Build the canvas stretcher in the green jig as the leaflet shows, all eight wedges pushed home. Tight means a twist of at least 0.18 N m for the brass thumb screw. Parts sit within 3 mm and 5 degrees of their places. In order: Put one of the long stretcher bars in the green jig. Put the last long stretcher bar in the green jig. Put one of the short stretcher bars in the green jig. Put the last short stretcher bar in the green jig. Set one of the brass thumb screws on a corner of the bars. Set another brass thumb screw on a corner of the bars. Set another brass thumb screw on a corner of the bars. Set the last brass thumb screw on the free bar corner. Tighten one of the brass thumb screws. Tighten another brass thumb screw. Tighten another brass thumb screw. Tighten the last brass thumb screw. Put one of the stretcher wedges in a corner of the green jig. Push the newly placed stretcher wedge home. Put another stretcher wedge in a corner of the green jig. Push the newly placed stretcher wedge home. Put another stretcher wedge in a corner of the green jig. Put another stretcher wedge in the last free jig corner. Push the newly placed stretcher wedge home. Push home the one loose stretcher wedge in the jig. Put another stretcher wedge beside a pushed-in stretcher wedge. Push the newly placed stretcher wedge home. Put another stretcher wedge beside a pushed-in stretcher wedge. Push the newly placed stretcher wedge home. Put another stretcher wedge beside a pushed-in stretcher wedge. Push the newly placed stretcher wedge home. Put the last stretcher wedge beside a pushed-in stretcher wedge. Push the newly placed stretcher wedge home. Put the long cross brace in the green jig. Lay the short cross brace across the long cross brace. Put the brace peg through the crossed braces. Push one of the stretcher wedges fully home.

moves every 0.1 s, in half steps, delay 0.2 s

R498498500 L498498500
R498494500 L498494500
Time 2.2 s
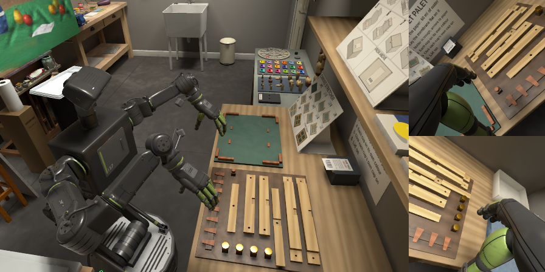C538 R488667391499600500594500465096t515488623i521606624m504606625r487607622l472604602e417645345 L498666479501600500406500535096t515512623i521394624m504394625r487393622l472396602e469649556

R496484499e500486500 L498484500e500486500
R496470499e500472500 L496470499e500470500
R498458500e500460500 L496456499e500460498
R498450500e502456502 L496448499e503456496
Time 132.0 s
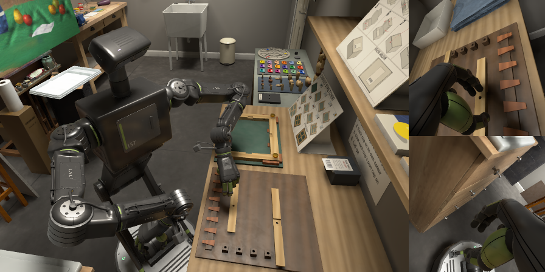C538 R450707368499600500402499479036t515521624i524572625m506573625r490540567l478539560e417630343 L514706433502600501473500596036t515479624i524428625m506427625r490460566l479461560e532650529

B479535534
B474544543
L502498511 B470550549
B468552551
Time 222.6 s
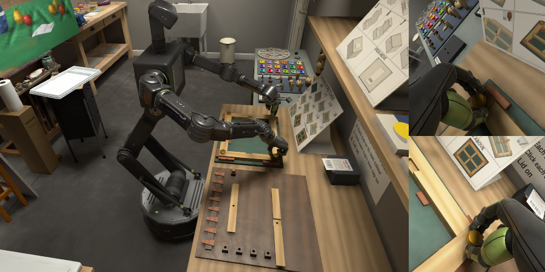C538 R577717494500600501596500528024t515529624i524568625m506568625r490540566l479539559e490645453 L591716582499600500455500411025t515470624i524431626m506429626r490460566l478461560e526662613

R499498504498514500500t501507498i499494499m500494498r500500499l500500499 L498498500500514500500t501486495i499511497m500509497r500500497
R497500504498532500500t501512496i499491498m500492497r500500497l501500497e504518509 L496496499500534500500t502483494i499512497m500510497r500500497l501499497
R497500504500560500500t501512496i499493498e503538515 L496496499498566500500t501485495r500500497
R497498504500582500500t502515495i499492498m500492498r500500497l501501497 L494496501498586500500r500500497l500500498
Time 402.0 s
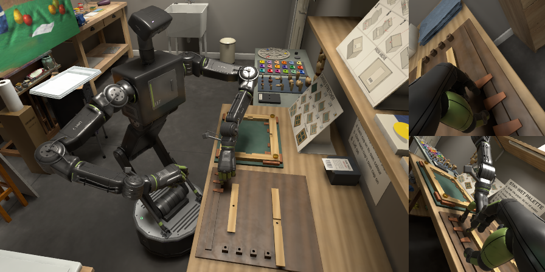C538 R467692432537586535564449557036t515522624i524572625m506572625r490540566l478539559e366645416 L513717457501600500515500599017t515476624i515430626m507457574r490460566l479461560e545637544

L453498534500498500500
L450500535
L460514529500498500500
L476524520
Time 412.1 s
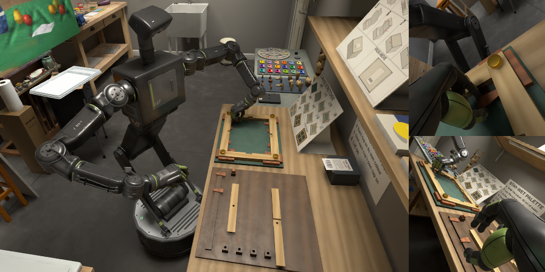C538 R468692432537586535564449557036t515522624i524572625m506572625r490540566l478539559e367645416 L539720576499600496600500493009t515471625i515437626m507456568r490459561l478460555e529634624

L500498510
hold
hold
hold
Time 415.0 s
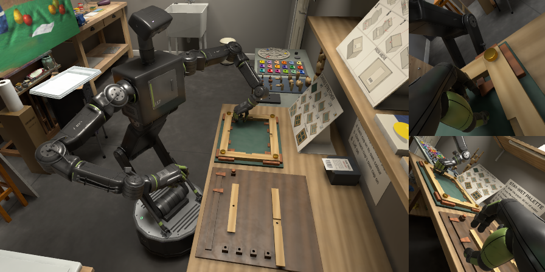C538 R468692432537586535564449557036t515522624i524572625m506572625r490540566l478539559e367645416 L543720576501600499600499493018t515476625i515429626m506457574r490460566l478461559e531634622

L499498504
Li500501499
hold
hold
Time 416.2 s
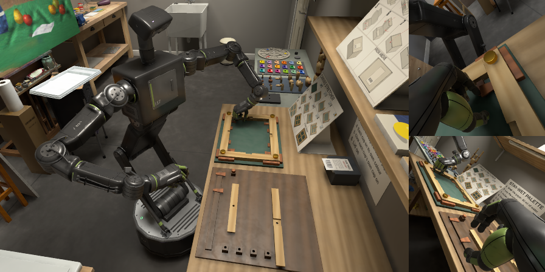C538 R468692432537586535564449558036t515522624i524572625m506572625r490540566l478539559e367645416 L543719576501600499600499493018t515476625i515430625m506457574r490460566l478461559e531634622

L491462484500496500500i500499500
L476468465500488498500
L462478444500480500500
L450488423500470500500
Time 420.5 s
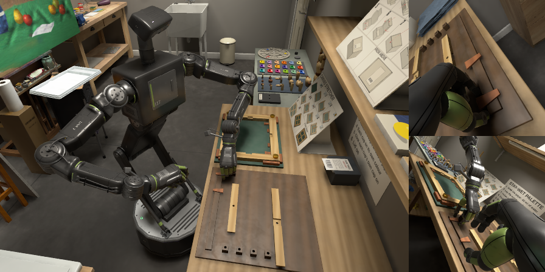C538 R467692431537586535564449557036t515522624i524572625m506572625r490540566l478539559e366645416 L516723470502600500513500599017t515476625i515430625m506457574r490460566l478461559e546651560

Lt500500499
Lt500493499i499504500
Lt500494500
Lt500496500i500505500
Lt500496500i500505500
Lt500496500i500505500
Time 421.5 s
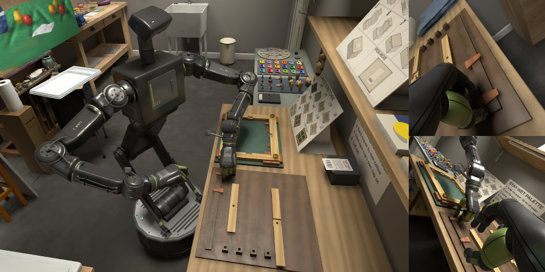C538 R467692431537586535564449557036t515522624i524572625m506572625r490540566l478539559e366645416 L516723470502600500513500599009t515470625i515435626m506457574r490460566l478461559e546651560

Lm500500497r500500497
Lt500494499i500505499m500500497r500499498l500500498
Lr500499498
hold
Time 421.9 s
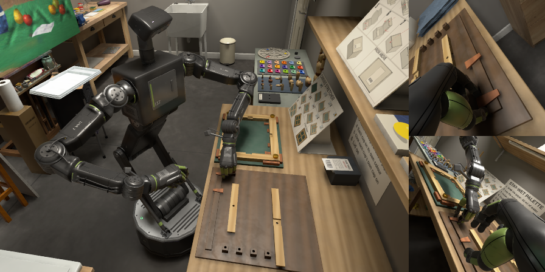C538 R467692431537586535564449557036t515522624i524572625m506572625r490540566l478539559e366645416 L516723470502600500513500599008t515470624i515436626m506457570r490460562l479460556e546651560

hold
L500496502
L500492502e502490498
L500488502e502488498
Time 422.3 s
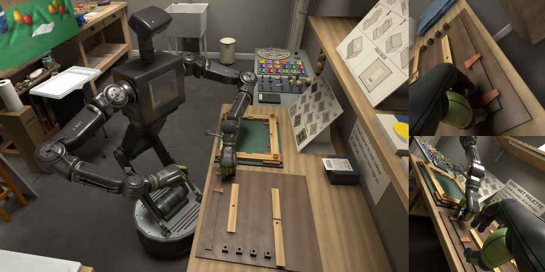C538 R467692431537586535564449557036t515522624i524572625m506572625r490540566l478539559e366645416 L516723470502600500513500599008t515470625i515436626m506457569r490459561l479460555e546651560

L500486502e502490498
L500488502
hold
hold
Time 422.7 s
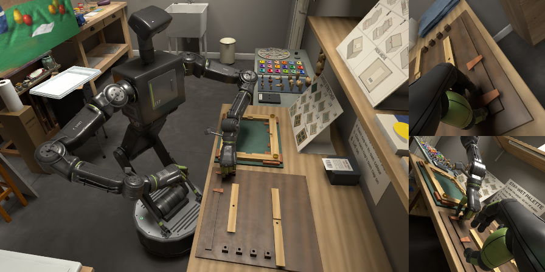C538 R467692431537586535564449557036t515522624i524572625m506572625r490540566l478539559e367645416 L516721470502600500513500599008t515470625i515436626m506457569r490459561l479460555e547649560

hold
L520484500500492500500
L541466498500482500500
L559454499500466500500
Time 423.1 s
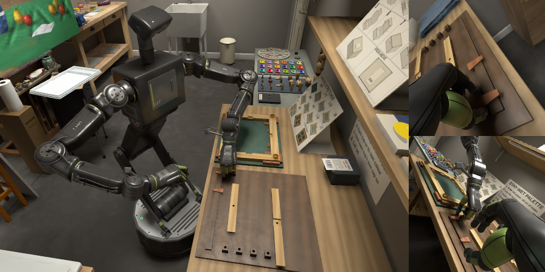C538 R467692431537586535564449557036t515522624i524572625m506572625r490540566l478539559e366645416 L517719470502600500511500599008t515470625i515436626m506457569r490459561l479460555e547648561

L570454507500450498500
L572466528500442498500
L566482549502438498500e502500541
L559492562502436498500e500502541
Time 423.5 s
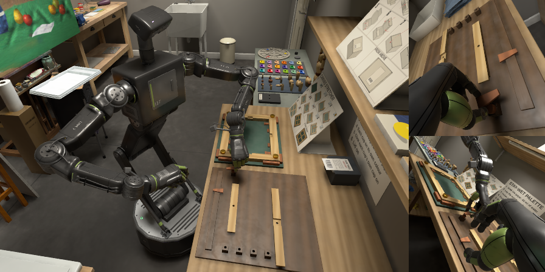C538 R467692431537586535564449557036t515522624i524572625m506572625r490540566l478539559e366645416 L532711472502600501477500597008t515470625i515436626m506457569r490459561l479460555e548646566

L555496564500436498500e499504538
L555498564501436496500
L555500564503436496500
L555500564502436498500
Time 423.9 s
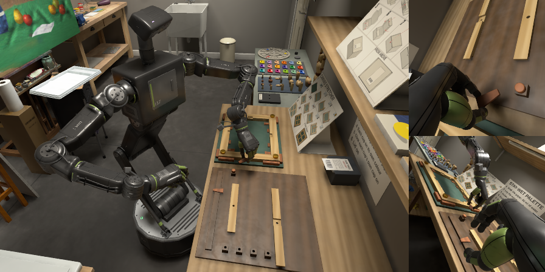C538 R467692432537586535564449557036t515522624i524572625m506572625r490540566l478539559e366645416 L544710485503600503435500576008t515470625i515436626m506457569r490459561l479460555e548647575

L555498564502436498500
L558498568503434496500e499498516
L560500571503436496500e499496516
L558508568501444496500e497502518
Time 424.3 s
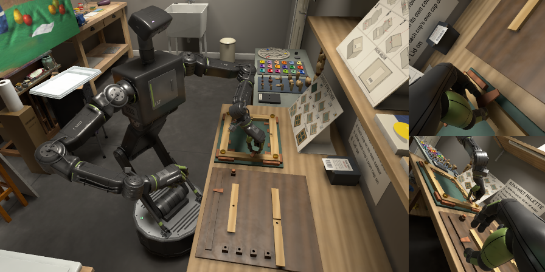C538 R467692431537586535564449557036t515522624i524572625m506572625r490540566l478539559e367645416 L557710499502600505407500536008t515470625i515436626m506457569r490459561l479460555e547648580

L553516561501454496500e497504518
L534528543500472498500
L516536521
L506530509
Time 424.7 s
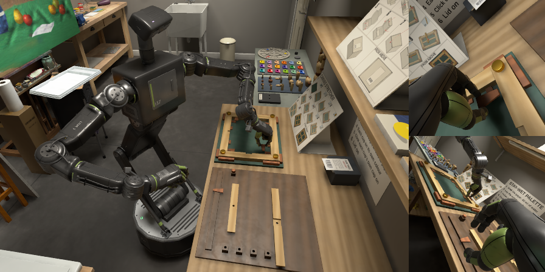C538 R468692432537586535564449557036t515522624i524572625m506572625r490540566l478539559e367645416 L567713512502600506400502503008t515470625i515436626m506457569r490459561l479460555e546648584

L500516502
L498506500
hold
hold
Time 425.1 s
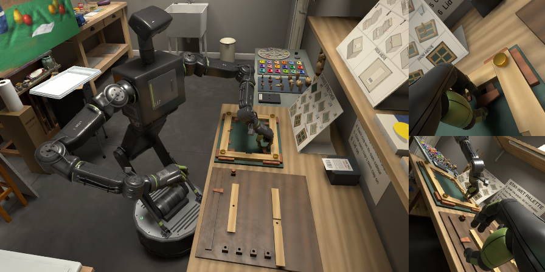C538 R468692432537586535564449557036t515522624i524572625m506572625r490540566l478539559e366645416 L568718513502600506400502502008t515470625i515436626m506457569r490459561l479460555e546650584

hold
hold
hold
L498496502
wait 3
L504504499500498500500
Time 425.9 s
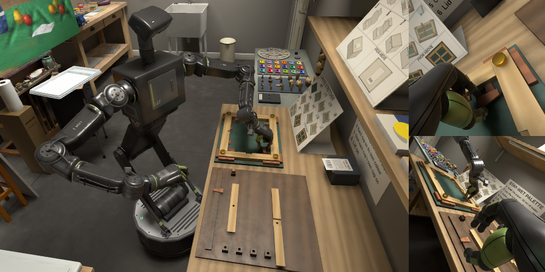C538 R468692432537586535564449557036t515522624i524572625m506572625r490540566l478539559e366645416 L568718512502600506400502503008t515470625i515436626m506457569r490459561l479460555e546650584

L509510498
L505508497
L500504500
hold
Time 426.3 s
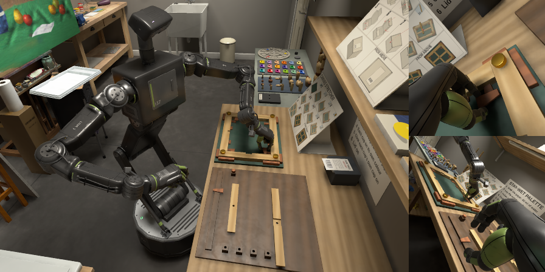C538 R468692431537586535564449557036t515522624i524572625m506572625r490540566l478539559e366645416 L569720512502600506400502502008t515470625i515436626m506457569r490459561l479460555e546651583

hold
hold
L500498498
L499498496
L497498493
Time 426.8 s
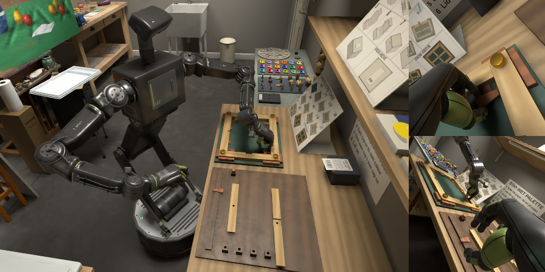C538 R468692432537586535564449557036t515522624i524572625m506572625r490540566l478539559e366645416 L569720512502600506400502502008t515470625i515436626m506457569r490459561l479460555e546651583

L497498493
L497498493
L498498491
L498498491
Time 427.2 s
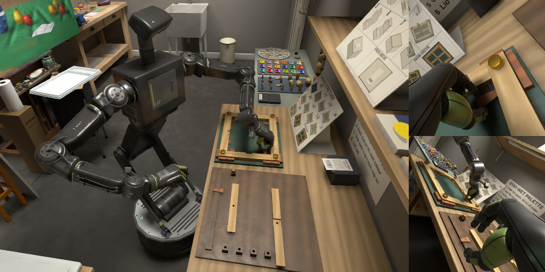C538 R468692431537586535564449557036t515522624i524572625m506572625r490540566l478539559e366645416 L569720510502600506400502502008t515470625i515436626m506457569r490459561l479460555e546652581

L499498494
L499498496
hold
hold
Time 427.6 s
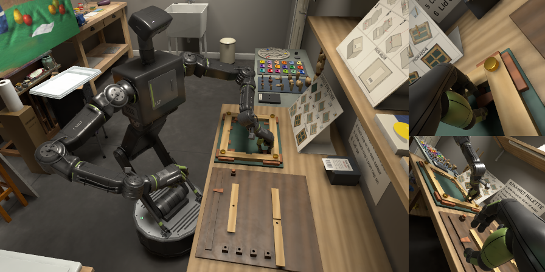C538 R468692431537586535564449557036t515522624i524572625m506572625r490540566l478539559e366645416 L569720508502600506400502502008t515470625i515436626m506457569r490459561l479460555e546652579

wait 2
Lt501496499i501504499
L497498504t500499500i500501500
L495498503t500501500i500499500
Lt500503500i500497500
L497498507t500505500i500495500
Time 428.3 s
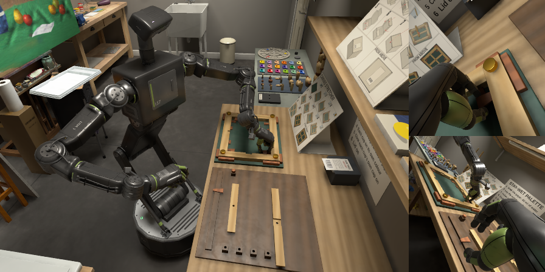C538 R468692431537586535564449557036t515522624i524572625m506572625r490540566l478539559e366645416 L568720508502600506400502502009t515470625i515435626m506457569r490459561l479460555e546652580

L497498514t500506500i500494500m500500502r500500502l500500502
L495500524496500501500t500504500i500497500
L488500528489500504500i500499499m500500502r500500502l501501502
L480500521m500500502r500500502l500500502
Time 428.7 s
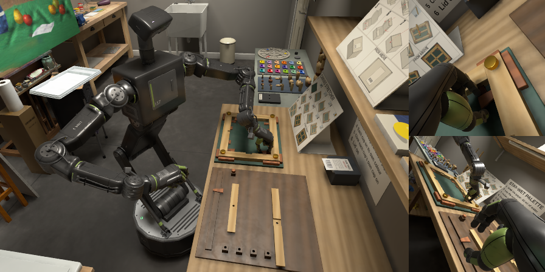C538 R467692431537586535564449557036t515522624i524572625m506572625r490540566l478539559e366645416 L568720509502600506400502502017t515476625i515430626m506457570r490459562l478461556e546652582

L473498511m500500502r500500502
L481498504m500500502r500500502l500500502
Lm500500502
hold
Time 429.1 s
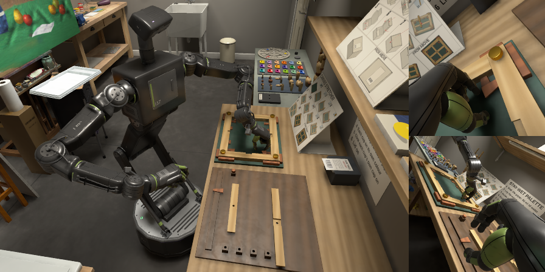C538 R467692432537586535564449557036t515522624i524572625m506572625r490540566l478539559e367645416 L563720513501600501400501502018t515477625i515430625m506457572r490459565l478461559e545652587

Li500501500
L500498500
L498498498
L497498493498500500500
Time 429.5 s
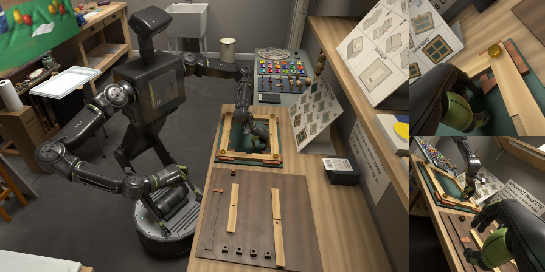C538 R468692432537586535564449557036t515522624i524572625m506572625r490540566l478539559e367645416 L563720513501600502400501502018t515477625i515430625m506457574r490459566l478461560e545652586

L497498493
L499500496
L503498496
L505498497
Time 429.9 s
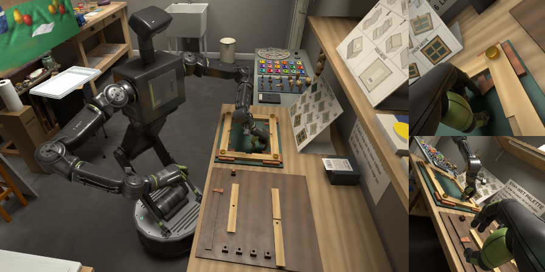C538 R468692432537586535564449557036t515522624i524572625m506572625r490540566l478539559e367645416 L563720511501600501400501502018t515477625i515430625m506457574r490459566l478461560e545653585

L505496495
L505496495
L503496494e504492491
L501498496
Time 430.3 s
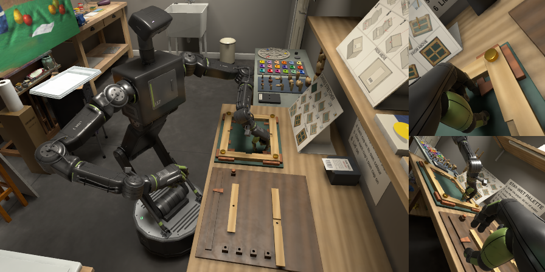C538 R468692432537586535564449557036t515522624i524572625m506572625r490540566l478539559e367645416 L564720510501600501400501502018t515477625i515430625m506457574r490459566l478461560e545653584

hold
L498498500
hold
hold
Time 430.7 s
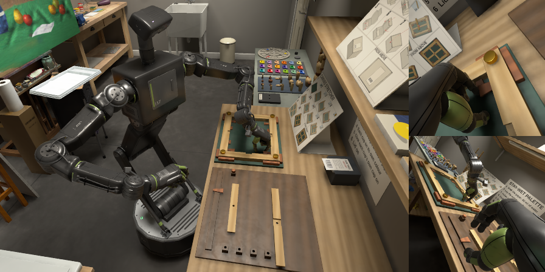C538 R468692432537586535564449557036t515522624i524572625m506572625r490540566l478539559e367645416 L564720509501600501400501501018t515477625i515430625m506457574r490459566l478461560e546652583

L499498504
L500494508
L498484510
L497474507
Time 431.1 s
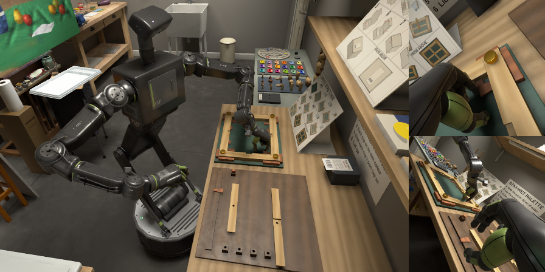C538 R468692432537586535564449557036t515522624i524572625m506572625r490540566l478539559e367645416 L564720510501600501400501502018t515477625i515430625m506457574r490459566l478461560e546652584

L494466501500502500500
L487462491500506500500
L473466470500518500500
L459476449500532500500
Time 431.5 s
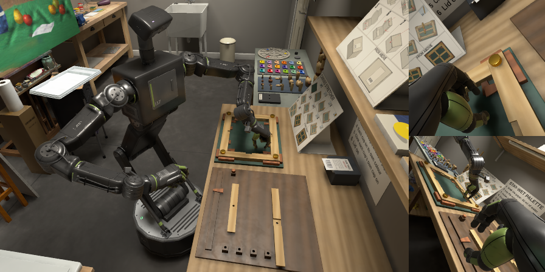C538 R468692432537586535564449557036t515522624i524572625m506572625r490540566l478539559e367645416 L563713510501600501400501504018t515477625i515430625m506457574r490459566l478461560e546649585

L445488434500544500500e506498460
L435496424500554500500e506498456
L434498420500560500500e504500456
L436498422500562500500e502502458
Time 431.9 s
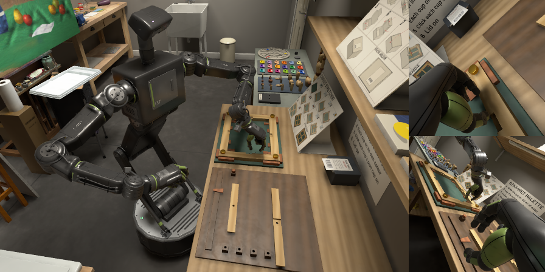C538 R468692431537586535564449557036t515522624i524572625m506572625r490540566l478539559e367645416 L552710496501600501406501534018t515477625i515430625m506457574r490459566l478461560e547649577

L439496425500564500500e502498460
L440498429500564500500e502494460
L440498429498562502500e500494457
L440498429498562502500e497494451
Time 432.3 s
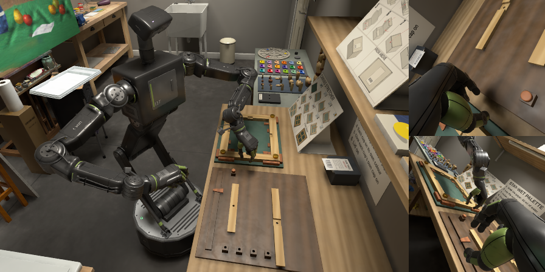C538 R467692431537586535564449557036t515522624i524572625m506572625r490540566l478539559e367645416 L539710479502600501432500574018t515477625i515430625m506457574r490459566l478461560e548648567

L439498427498562500500e495492442
L439498425498562500500e492488435
L438498423500562502500
L437498425500558502500
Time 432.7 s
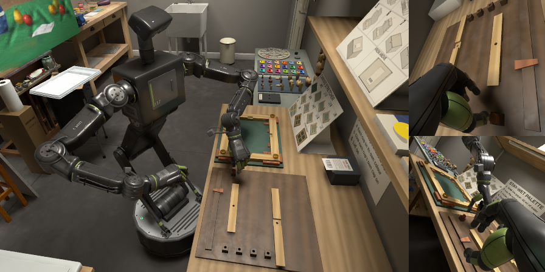C538 R467692431537586535564449557036t515522624i524572625m506572625r490540566l478539559e366645416 L526710462502600500473500596018t515477625i515430625m506457574r490459566l478461560e546646555

L445506434498548500500
L457518449498538500500
L473528470498524500500
L488530488498512500500
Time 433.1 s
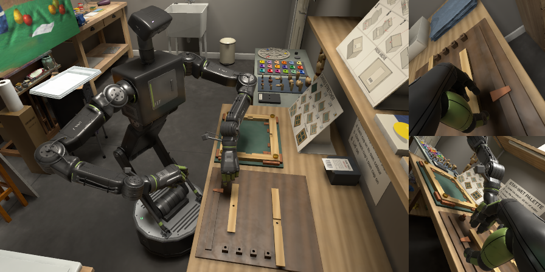C538 R467692431537586535564449557036t515522624i524572625m506572625r490540566l478539559e366645416 L514713447501600500510500599018t515477625i515430625m506457574r490459566l478461560e542646540

L496520499
hold
hold
hold
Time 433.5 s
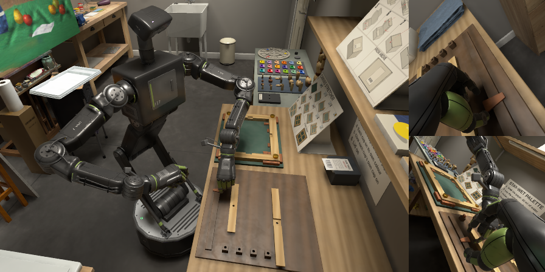C538 R468692432537586535564449557036t515522624i524572625m506572625r490540566l478539559e366645416 L512717445501600499516500599018t515477625i515430625m506457574r490459566l478461560e540648537

hold
hold
L501498504
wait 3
L502514502502496500500
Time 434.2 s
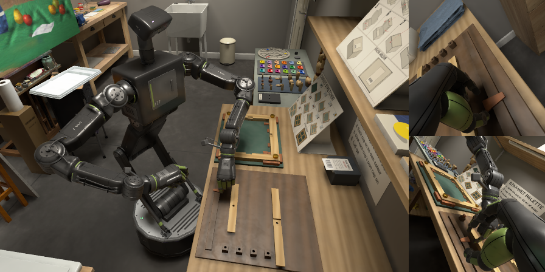C538 R467692431537586535564449557036t515522624i524572625m506572625r490540566l478539559e366645416 L512717445501600499515500599018t515477625i515430625m506457574r490459566l478461560e540648538

L501528504502494500500e493510493
L499526504
L498514502
L497508504
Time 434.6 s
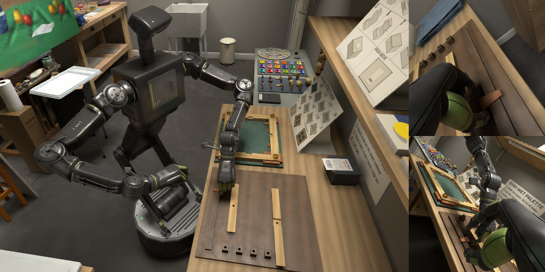C538 R467692431537586535564449557036t515522624i524572625m506572625r490540566l478539559e367645416 L513722445501600501513499599018t515477625i515430625m506457574r490459566l478461560e539650537

hold
hold
hold
Lt500494500i499504500
hold
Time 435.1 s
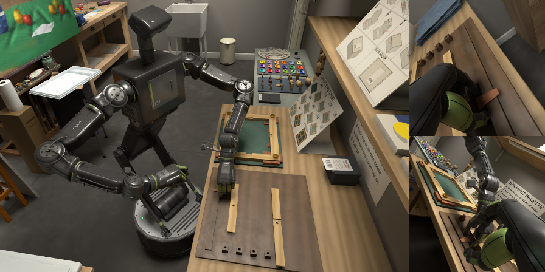C538 R467692431537586535564449557036t515522624i524572625m506572625r490540566l478539559e367645416 L512723445501600500513499599018t515477625i515430625m506457574r490459566l478461560e539651537

Lt500494500i500504500
Lt500495500i500505500
Lt500495500i500505500
Lt500499500i500501500
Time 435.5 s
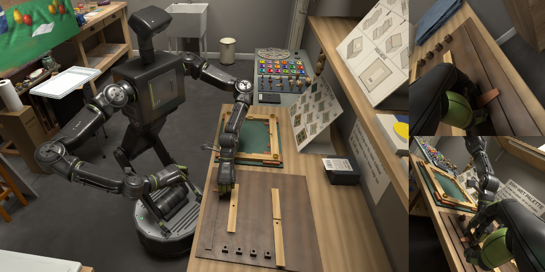C538 R467692431537586535564449557036t515522624i524572625m506572625r490540566l478539559e367645416 L512723445501600500513499599010t515470625i515434625m506457574r490459566l478461560e539651537

Lt501495498i501504498m500500499r500500499l501500499
Lm500500497r500500497l501500497
Lt501493498i501506499
L500498502m500500497r500500497
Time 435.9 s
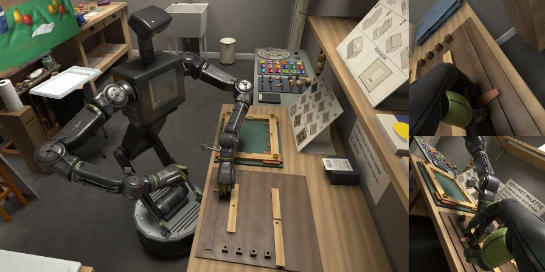C538 R467692431537586535564449557036t515522624i524572625m506572625r490540566l478539559e367645416 L512723445501600500513499599008t515469624i515435625m506457573r490459565l479461559e539651537

Lt500494499m500500497l500499498
Lr500499498
hold
hold
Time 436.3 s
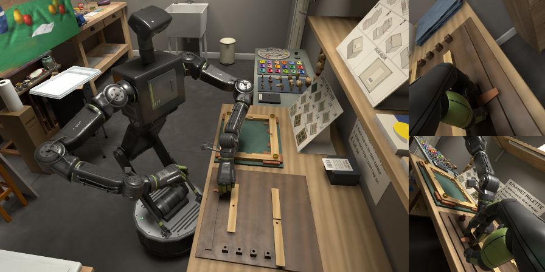C538 R467692431537586535564449557036t515522624i524572625m506572625r490540566l478539559e367645416 L512723445501600500513499599008t515469624i515435626m507457569r490459562l479460556e539651537

L500496502
L500492502
L499488504
L499486504
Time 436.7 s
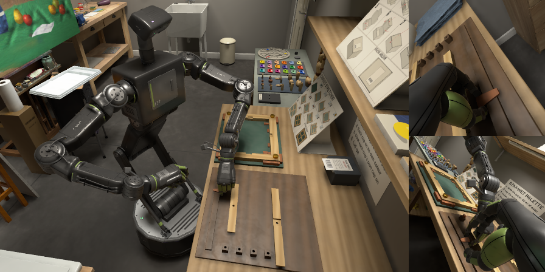C538 R467692431537586535564449557036t515522624i524572625m506572625r490540566l478539559e367645416 L512722445501600501513499599008t515469625i515435626m507457568r490459561l479460555e539650537

L500486502
hold
hold
hold
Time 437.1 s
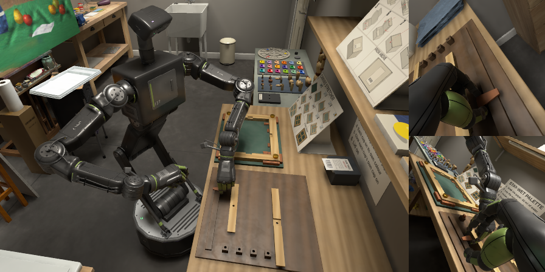C538 R467692431537586535564449557036t515522624i524572625m506572625r490540566l478539559e367645416 L512720445501600500513499599008t515469625i515435626m507457568r490459561l479460555e540649537

L520484500500504500500
L541466498500508500500
L558452505498514502500
L565450521498522502500
